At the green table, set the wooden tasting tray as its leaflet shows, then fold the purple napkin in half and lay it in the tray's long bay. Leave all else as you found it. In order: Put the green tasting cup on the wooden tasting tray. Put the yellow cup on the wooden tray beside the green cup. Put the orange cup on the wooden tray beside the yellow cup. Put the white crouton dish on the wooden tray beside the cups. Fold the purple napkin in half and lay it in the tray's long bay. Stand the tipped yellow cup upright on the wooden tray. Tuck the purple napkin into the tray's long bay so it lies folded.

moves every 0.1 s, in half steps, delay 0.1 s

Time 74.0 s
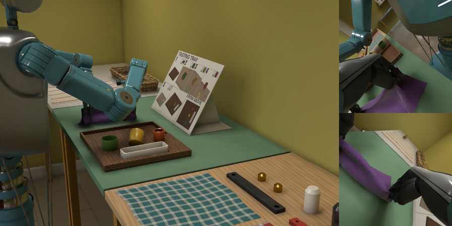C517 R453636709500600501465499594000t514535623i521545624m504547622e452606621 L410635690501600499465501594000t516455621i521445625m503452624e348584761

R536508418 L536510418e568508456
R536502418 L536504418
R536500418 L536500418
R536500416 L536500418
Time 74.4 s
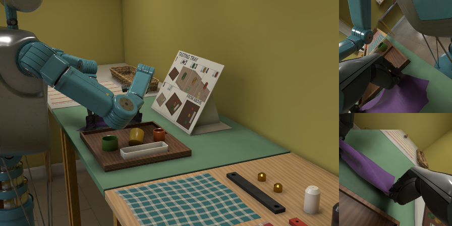C517 R461638689500600501465499594000t513535623i521545624m504547622e455608601 L419637671501600499465501594000t516455621i521445625m503452624e366587749

R536498418 L534502418
R534498424 L532502422
R528500438 L528500438
R522500454 L520500456
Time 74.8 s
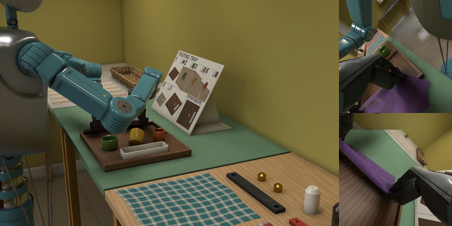C517 R468638675500600501466499594000t513535623i521545624m504547622e455606589 L425638656501600499465501594000t516455621i521445625m503452624e375588739

R512500476 L510500476
hold
hold
hold
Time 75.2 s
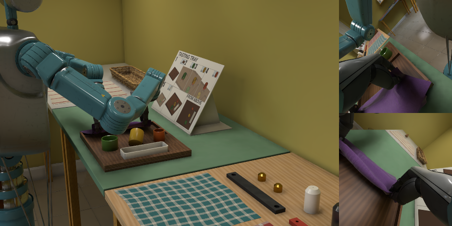C517 R470638670500600501465499594000t513535623i521545624m504547622e455605584 L427638652501600499465501594000t516455621i521445625m503452624e378588733

R500500500500502500500
hold
R502504494 L504504494
R508512482 L508512482
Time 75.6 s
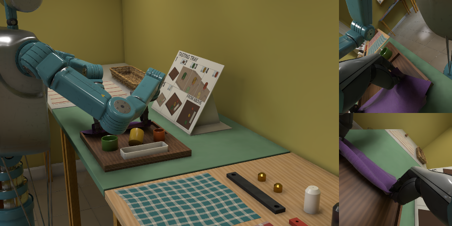C517 R470638670500600501466499594000t514535623i521545624m504547622e455605583 L427638651502600499465501594000t516455621i521445625m503452624e378589733

R514516470 L512516468
R516514462 L516514460
R516510460 L518510458e522498462
R518506458 L518506460
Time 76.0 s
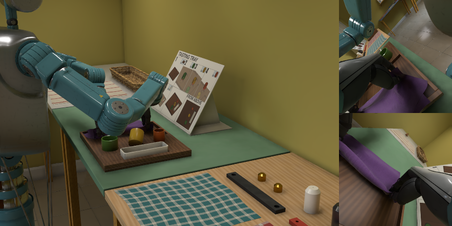C517 R473641664500600501466499594000t514535623i521545624m504547622e454604579 L430641645501600499465501594000t516455621i521445625m503452624e381590728

R518502462 L518504462
R514502466 L514502466
R510502476 L510500476
hold
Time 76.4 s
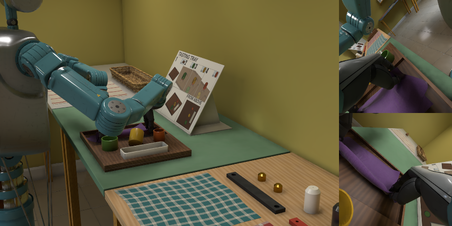C517 R476641656500600501466499594000t514535623i521545624m504547622e453602572 L433641637501600499465501594000t516455621i521445625m503452624e385590719

hold
hold
hold
R500498500500498500500t505525490 Li499518492
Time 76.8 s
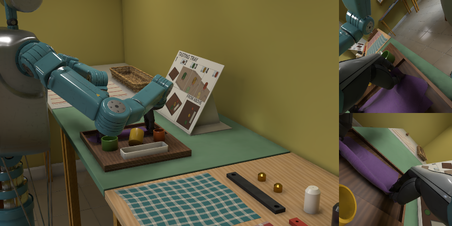C517 R476641655500600501466499594000t514535623i521545624m504547622e453602572 L433641637502600499465501594000t516455621i521445625m503452624e385590719

Rt504516494i499495497m500505501 L500498500t501491496i499509496m501499499
R500498500t502497500i500514502m500516503 Lt499511502i499493500m500484502
Rt502484501i500525502m500521502 Lt498525503i499481500m500476502
Rt502480502i500528501m500521502 Lt499528503i500480500m501481500
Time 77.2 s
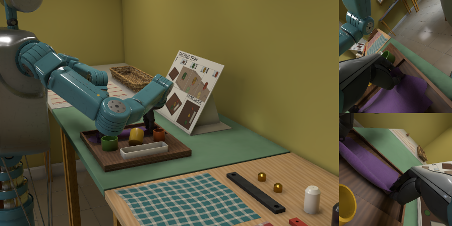C517 R476641655500600501465499594004t514536623i521552625m504558624e453602572 L433641636502600499465501594003t516460622i521442625m503443625e385590719

Rm500514501 Lt499518501i500486500m501486499
Rt500494500i500508499 Lt500507500i500495500m501493500
R500498500 L500498500t500501500
R500496500
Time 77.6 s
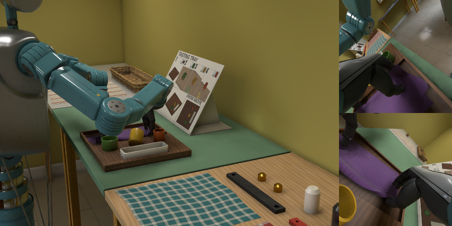C517 R476641655500600501465499594042t515518624i521575625m504575625e453601572 L433641636502600499465501594043t515482624i521424625m504425625e385590719

R500494500 L500494500
R500486500 L500486500
R500476500 L500476500
R500470500 L500470500
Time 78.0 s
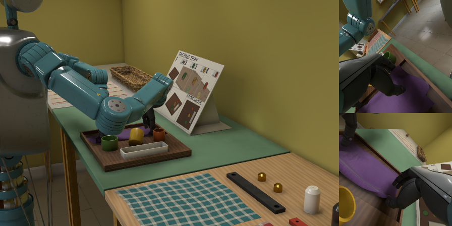C517 R476638655500600501466499594042t515518624i521575625m504575625e453600572 L433638636502600499465502594043t515482624i521424625m504425625e386588719

R500470500 L500470500
R500480500 L500482500
L500494500
hold
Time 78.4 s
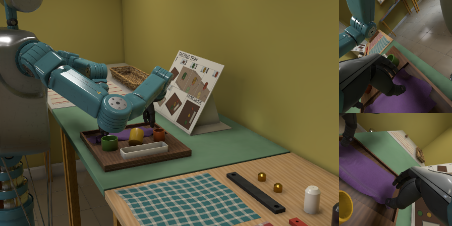C517 R476634655500600501465499594042t515518624i521575625m504575625e454599572 L433634636502600499465501594043t515482624i521424625m504425625e386586720

hold
L500500500
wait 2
R500480500 L500478500
R500456502 L500456502
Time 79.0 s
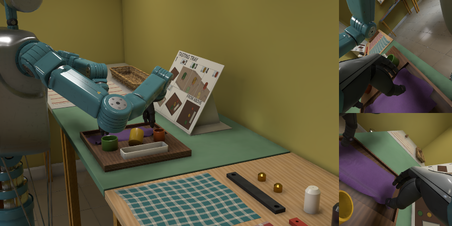C517 R476634655500600501465499594042t515518624i521575625m504575625e454599572 L433634636502600499465501594043t515482624i521424625m504425625e386586720

R496436510 L496436510
R488428524 L490426524e502442530
R480432544 L480432544e492434550
R474446560 L474446560e480442562
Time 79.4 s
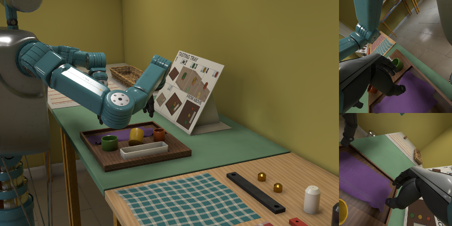C517 R475620659500600501466499594042t515518624i521575625m504575625e458595578 L432620640502600499465501594043t515482624i521424625m504424625e386575726

R470464568 L470464566e470464566
R472476566 L472476564
R478484552 L476486552
R484490536 L484490538
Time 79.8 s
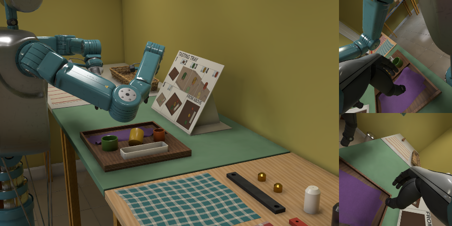C517 R469613672500600501465499594042t515518624i521575625m504575625e462595590 L426613653502600499465502594043t515482624i521424625m504424625e380570739

R490498520 L492496518
L498500506
hold
L500500500
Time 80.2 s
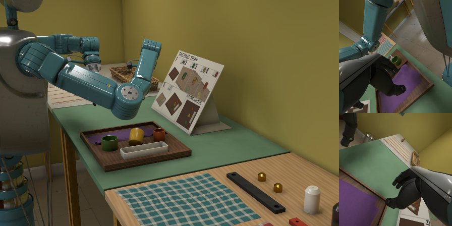C517 R467612676500600501465499594042t515518624i521575625m504575625e462596593 L424612657502600499465502594043t515482624i521424625m504424625e378570741

R500500498t500497500i500503500m500503500
R500502488496492500500t500492500i500508500m500509500
R500506476492484502500t500486500i500513500m500514500
R500508466488476504500t500487500i500513500m500512500
R498510458486470504500
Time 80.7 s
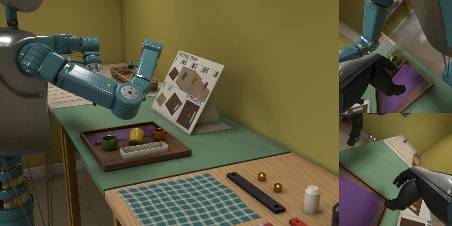C517 R467613673499600498460501592058t515511624i521583625m504584625e462595592 L424612657502600499465501594043t515482624i521424625m504424625e378570741

R498512452484468504500m500503500
R498514450482466506500
R500514452482466506500
R498512452484466508500e508480496
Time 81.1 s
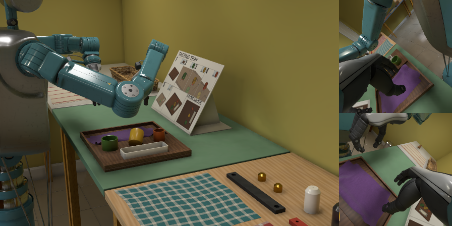C517 R467615663497599487440509580074t515502624i521591625m504591625e463593592 L424612657502600499465501594043t515482624i521424625m504424625e378570741

R498512452484468508500e510474490
R498512452484468510500e508474492
R498514452484468512500e508478496
R498514452484468512500e508476496
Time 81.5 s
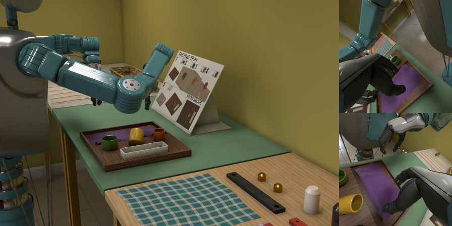C517 R466618652496597475422513561074t515502624i521591625m504591625e464589590 L424612657502600499465501594043t515482624i521424625m504424625e378570741

R500514450482468512500e506482498
R498512450484470512500e504484498
R498514452484470514500e506482498
R498514452484470516500e508468498
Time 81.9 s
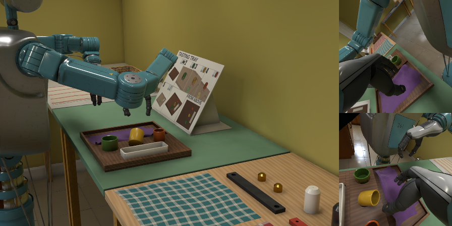C517 R466621640495592461408510537074t515502624i521591625m504591625e466584589 L424612657502600499465501594043t515482624i521424625m504424625e378570741

R498512456486472516500e510462498
R498510460488474514500e508462500
R500510468490480512500e506470502
R500506478492488508500e504478504
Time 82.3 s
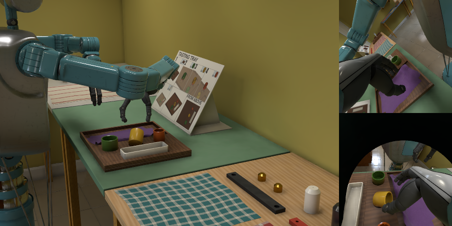C517 R465623631494588452402503519074t515502624i521591625m504591625e467578589 L424612657502600499465501594043t515482624i521424625m504424625e378570741

R500504488496494504500e502490500
Re502496500
hold
hold
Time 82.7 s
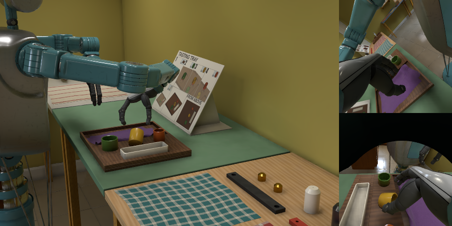C517 R465624628493586449401500513074t515502624i521591625m504591625e468575589 L424612657502600499465501594043t515482624i521424625m504424625e378570741

R498518500498500500500t500504500i500496500m500497500e500500504
R498536500m500499500e500500508
R500546500t501510501i500493501m500497500e502500512
R500544500t500502501i500498501m500499500e502500510
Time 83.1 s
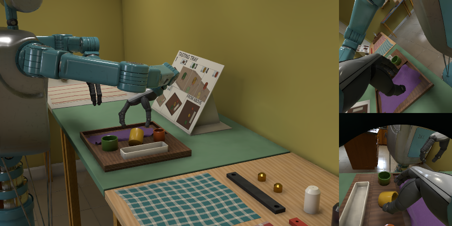C517 R465629628493585448401500513068t515506624i521588625m504590625e468575591 L424612657502600499465501594043t515482624i521424625m504424625e378570741

R500536500t500499500i500501500m500498500e500504508
R500526500i500502500e500506506
R500518500
hold
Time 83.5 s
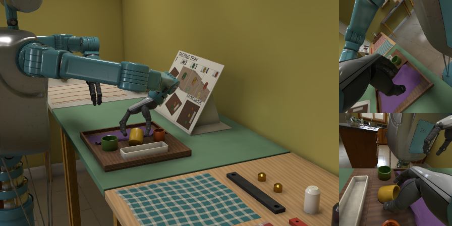C517 R465635628493585448401500513066t515507625i521587626m504588625e468575592 L424612657502600499465501594043t515482624i521424625m504424625e378570741

R500502500
hold
hold
hold
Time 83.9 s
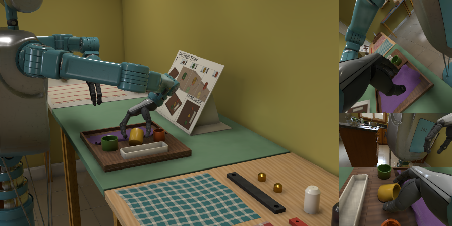C517 R465636628493585448401500513067t515506625i521588626m504588625e468576592 L424612657502600499465501594043t515482624i521424625m504424625e378570741

R500502500t500505500i500496500m500495500
hold
R502500502500498498500i500496500m500495500
Rt500504500i500496500m500495500
R500500500t500504500i500496500m500495500
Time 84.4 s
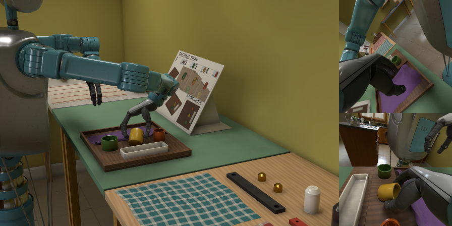C517 R465637628494585448401501512057t515511625i521583626m504582626e468576592 L424612657502600499465501594043t515482624i521424625m504424625e378570741

Rt500504500i500496500m500495500
Rt500504500i500495500m500495500
R500498500t500504500i500495500m500495500
R500494500t500504500i500494500m500494500
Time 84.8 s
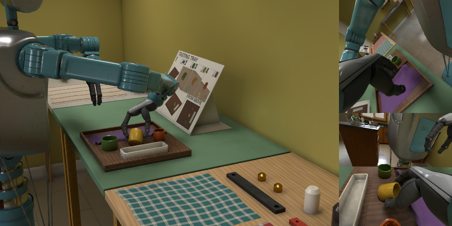C517 R465637628494585448401501512046t515515625i521577626m504575626e468576592 L424612657502600499465501594043t515482624i521424625m504424625e378570741

R500490500t500501500i500499500m500499500
R500480500504500500500t500508499i500496499m500498499
R500474498508500500500t501515497i500492498m500496498
R500476496516500498500t501520496i499488497m500494498
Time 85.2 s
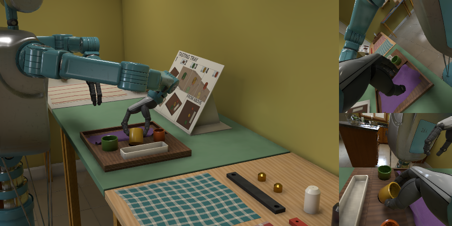C517 R465633628495587450401501512044t515516624i521575625m504574625e468574590 L424612657502600499465501594043t515482624i521424625m504424625e378570741

R498484494526500498500t501518497
R498490492532500496500t501519497i499487498m501492499
R498492490536500496500
R500494488536500496500
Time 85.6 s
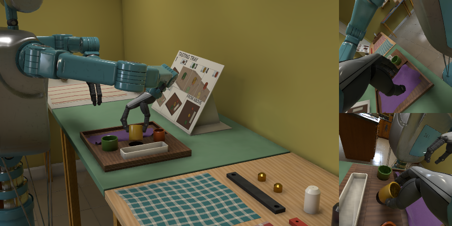C517 R465631627497594467401501512042t515517624i521575625m504574626e467572582 L424612657502600499465501594043t515482624i521424625m504424625e378570741

R500496488536500496500
R498498488536500496500
R498498486536500496500
R498500486534500496500
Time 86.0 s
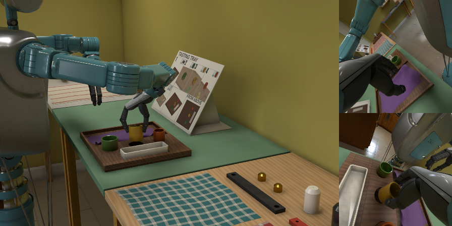C517 R465630626500600494401501512042t515517624i521575625m504573626e463571569 L424612657502600499465502594043t515482624i521424625m504424625e378570741

R498502486534500496500
R498502486536500496500
R500502486536500496500
R500502488532500496500
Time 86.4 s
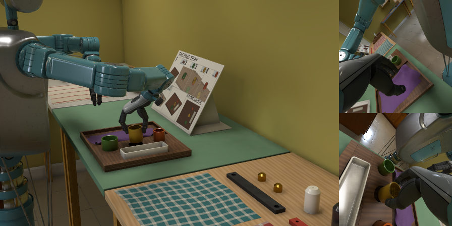C517 R465631624504597523401501513042t515517624i521575625m504573626e454568554 L424612657502600499465501594043t515482624i521424625m504424625e378570741

R498502490530500498500
R498504492524500498500
R500502494516500498500
hold
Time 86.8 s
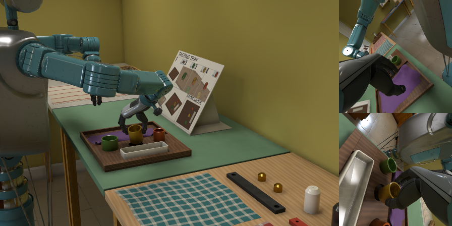C517 R465631623506592539401501513042t515517624i521575625m504573626e449567549 L424612657502600499465501594043t515482624i521424625m504424625e378570741

R500500500502500500500
hold
hold
R500498500494500502500
R500498502486500504500
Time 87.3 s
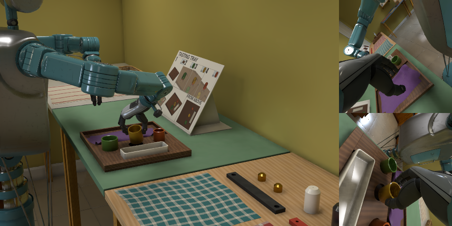C517 R465631623505592540401500513042t515517624i521575625m504573626e449567549 L424612657502600499465501594043t515482624i521424625m504424625e378570741

R502498506478500506500
R502498506474500508500
R502496504472500510500
R500498504474500508500
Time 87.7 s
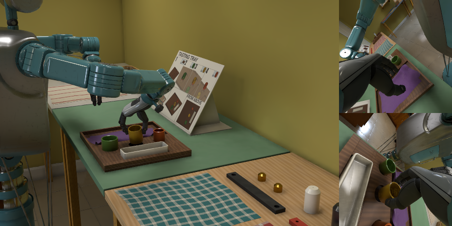C517 R465631623501597525401497513042t515517624i521575625m504573626e454569555 L424612657502600499465501594043t515482624i521424625m504424625e378570741

R500498504482500506500
R500498502488500504500
R500500502492500502500
R500500500
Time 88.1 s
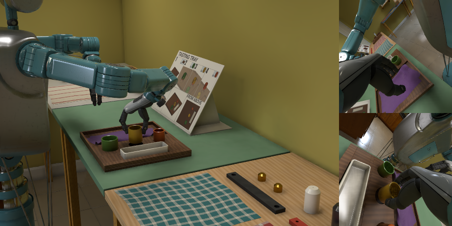C517 R465630623497599513401495513042t515517624i521575625m504573626e457570558 L424612657502600499465501594043t515482624i521424625m504424625e378570741

hold
hold
R500500500
R502504500
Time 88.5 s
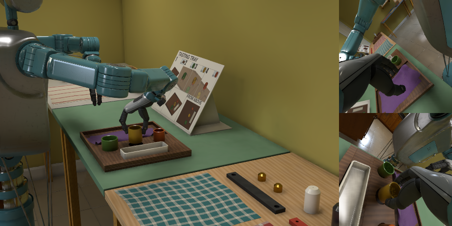C517 R465631623496599511401495513042t515517624i521575625m504573626e457570559 L424612657502600499465501594043t515482624i521424625m504424625e378570741

R502508500498500502500
R502510500e504496506
R500512500
R500510500
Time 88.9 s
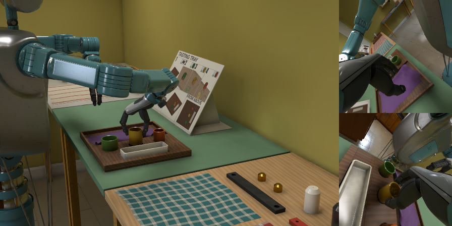C517 R465633623495599510401494514042t515517624i521575625m504573626e458570560 L424612657502600499465501594043t515482624i521424625m504424625e378570741

R500512498
R500512500
R500512500
R500510500
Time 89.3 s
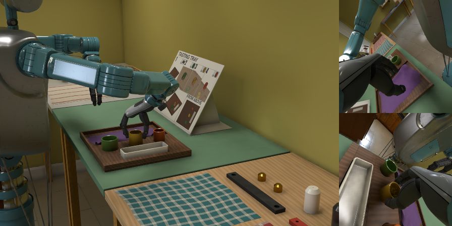C517 R465635623495599510401494513042t515517624i521575625m504573626e458571560 L424612657502600499465501594043t515482624i521424625m504424625e378570741

R500510500
R500508500
R500504500i500488498m500493497
hold
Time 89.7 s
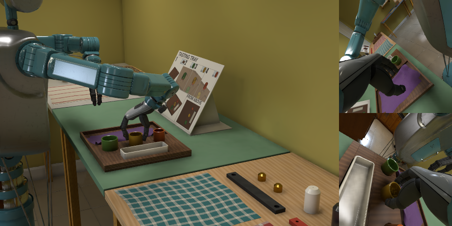C517 R465637623496599510401494513042t515517624i521575625m504573626e458571561 L424612657502600499465501594043t515482624i521424625m504424625e378570741

hold
Rt501511498i500494499m500496499
R500500500t500501500i500499500m500499500
Rt500499500i500501500m500501500
R500498500t500499500i500502500m500502500
Rt500498500i500502500m500502500
R500496500t500498500i500502500m500503500
R500494500t500493500i499507500m500509500
R500490500t500489500i499512500m500513500
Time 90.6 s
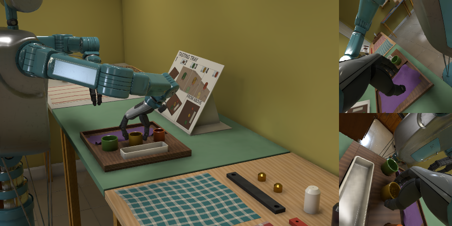C517 R465636623496599510401494513052t515512624i521580626m504579625e458571560 L424612657502600499465501594043t515482624i521424625m504424625e378570741

R500476500t500492500
R500456500
R500432500
R502416498
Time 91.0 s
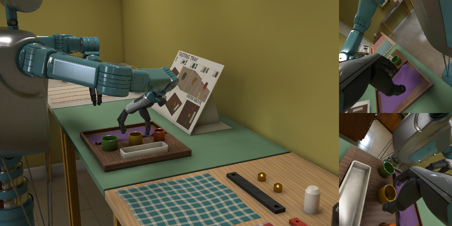C517 R465627623496599510401494513070t515504624i521589626m504589625e457569559 L424612657502600499465501594043t515482624i521424625m504424625e378570741

R506416484
R512428472
R514448468
R512468472
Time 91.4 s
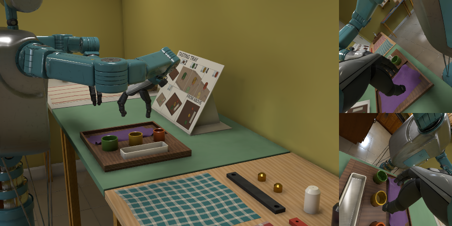C517 R467611618496599511401494514070t515504624i521589626m504589625e455565556 L424612657502600499465501594043t515482624i521424625m504424625e378570741

R506484484
hold
hold
hold
Lt504498501i500497500
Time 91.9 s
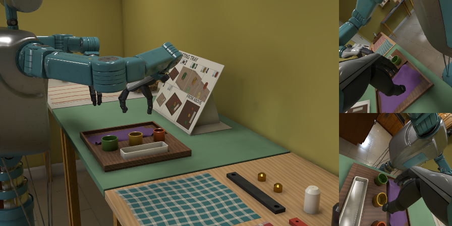C517 R468609616496599510401494513070t515504624i521589626m504589625e455565555 L424612657502600499465501594043t515482624i521424625m504424625e378570741

Lt528485499i501480499m500487503
Lt548463486i503458492m500462501
Lt547444469i505446479m500441489
Lt520436457i504455474m500446480
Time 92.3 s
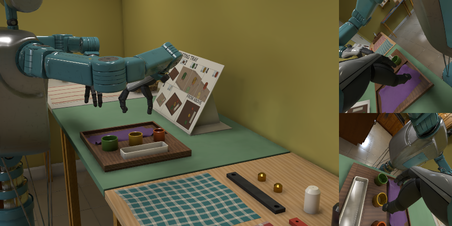C517 R468609616496599510401494513070t515504624i521589626m504589625e455565555 L424612657502600499465501594049t555459619i523392622m504398629e378570741

Lt494449463i503476482m500462477
Lt485471478i501491491
Lt491491494i499502501m500494495
Lt497505505i493523518m500522515
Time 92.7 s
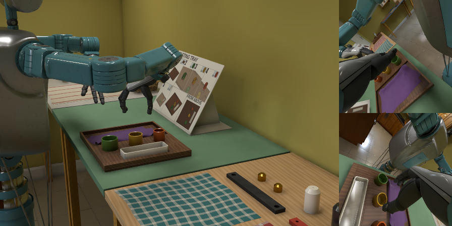C517 R468609616496599510401494513070t515504624i521589626m504589625e455565555 L424612657502600499465501594031t561400576i527359599m504349604e378570741

Lt493521512i490555528m500570519
Lt483534511i493580521m501598486
Lt470543501i498571505m502577457
Lt473536493i501540497m501535457
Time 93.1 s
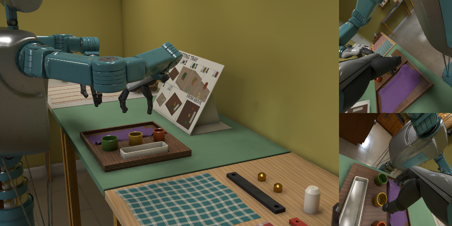C517 R468609616496599510401494513070t515504624i521589626m504589625e455565555 L424612657502600499465501594000t541431588i516438628m505449599e378570741

Lm501508479
Lt490511496i500504499
Lt495502498i500502499m501501495
L508502504500496500500t497502499i500502499
